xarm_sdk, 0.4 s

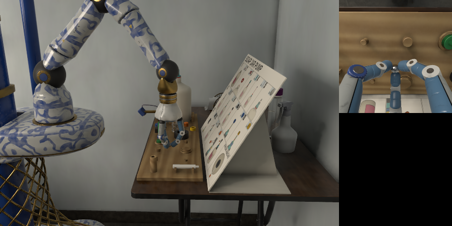R 493 -95 52, 1 0 -100, 51 86 1, 12, tips 0 -15 146, 12 7 145, -12 7 146. Base. Camera 545 -1135 476, -5 96 -29, 100 4 -1
arm.set_servo_cartesian([492.8, -95.4, 52.3, 179.7, 0.2, 149.6])
arm.set_gripper_position(75)
arm.move_thumb(0.0, -15.0, 145.8)
arm.move_index(11.9, 6.9, 145.3)
arm.move_middle(-12.0, 7.1, 145.5)
base.move(0.0, 0.0, 0.0)

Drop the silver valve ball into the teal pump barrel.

arm.set_servo_cartesian([496.0, -28.2, 116.6, 179.8, 0.1, 149.6])
arm.set_gripper_position(0)
arm.move_thumb(0.0, -12.1, 144.3)
arm.move_index(8.2, 5.1, 143.4)
arm.move_middle(-8.6, 4.4, 143.5)
base.move(0.0, 0.1, 0.0)
